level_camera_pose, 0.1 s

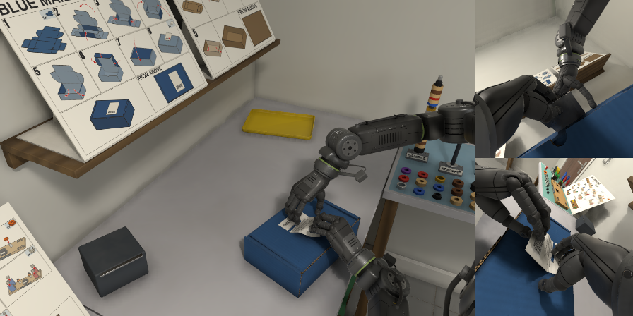R 177 656 752, -1 100 0, -86 -1 -51, 54, tips 13 6 105, 17 73 105, 4 73 105, -10 74 102, -22 74 92. L 196 632 696, -57 34 75, 25 94 -23, 0, tips 14 -34 103, 18 -46 105, 5 -45 105, -9 -38 100, -23 -42 91. Base. Camera 1507, 0 54 84, 100 0 0
R544664438499600500414499449054t500500500i500500500m500500500r500500500l500500500 L549658424443534575525594477000t500500500i500500500m500500500r500500500l500500500 B500500500

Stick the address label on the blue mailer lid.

R545665438500600500414500449056i500500501m501503501l500501500 L549657424443534575525594477007t500505500i500493500m501494500r500492501l498493500
